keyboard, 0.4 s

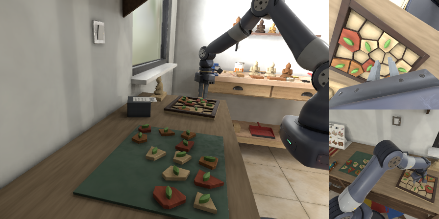R 221 260 1097, 0 100 0, 51 0 -86, 24. Base. Camera 344, 2 30 95, 100 -5 0

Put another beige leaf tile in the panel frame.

> a30 r1 s106 e1
